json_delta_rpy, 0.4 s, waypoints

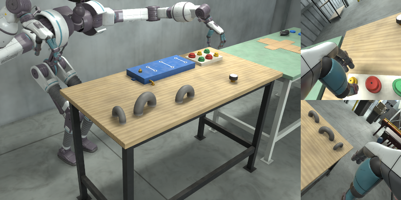R 460 -519 1129, 0 0 -100, 100 0 0, 119, tips 21 -14 152, 30 130 154, 6 130 155. L 867 600 963, -1 0 -100, -97 -23 1, 46, tips 21 -25 153, 34 -91 154, 9 -91 154. Base. Camera 1589 -1395 1640, -47 74 -48, 84 54 2

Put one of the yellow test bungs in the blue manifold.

{"right": {"position": {"x": 0.3, "y": 0.0, "z": 0.0}}, "left": {"position": {"x": 9.2, "y": 40.5, "z": -20.4}, "rotation": {"roll": 0.4, "pitch": -0.3, "yaw": 0.8}, "grip": 0.39, "thumb": {"thumb_x": 0.3, "thumb_y": 1.4, "thumb_z": 0.8}, "index": {"index_x": 0.0, "index_y": -0.1, "index_z": 0.0}, "middle": {"middle_x": 0.0, "middle_y": -0.1, "middle_z": 0.1}}, "base": {"forward": 0.0, "left": -0.4, "turn_left": 0.0}}
